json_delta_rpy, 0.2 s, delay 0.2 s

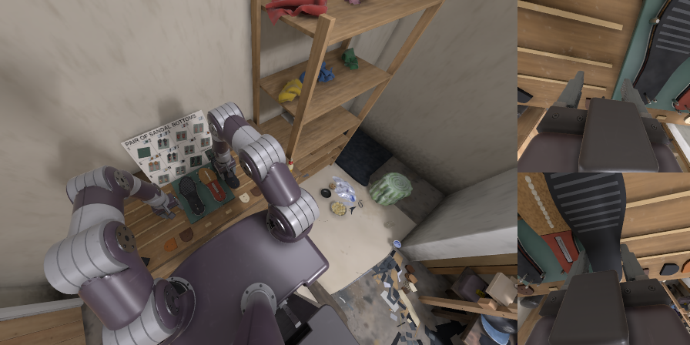R 475 -154 90, 0 0 -100, 1 -100 0, 59. L 451 170 73, 0 0 -100, 1 -100 0, 70. Base. Camera -4 -21 910, 41 -29 -86, -56 -83 1

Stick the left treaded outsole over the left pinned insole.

{"right": {"position": {"x": 0.0, "y": 8.6, "z": 1.4}, "grip": 0.52}}
